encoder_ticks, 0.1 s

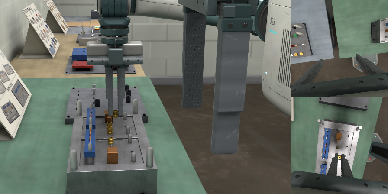R joints 96 22 -88 111 -84 92 -1, 519 -37 103, -1 -1 -100, -100 0 1, 12. L joints 127 76 -96 108 -72 115 -145, 446 505 277, 0 0 -100, 0 -100 0, 128. Torso joints 664. Base. Camera 570 937 435, -12 -95 -29, -99 12 1
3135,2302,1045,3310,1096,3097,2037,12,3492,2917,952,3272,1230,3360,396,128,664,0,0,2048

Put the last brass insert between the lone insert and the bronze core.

3132,2197,1046,3220,1087,3093,2051,0,3492,2917,953,3272,1231,3360,397,128,664,0,0,2048
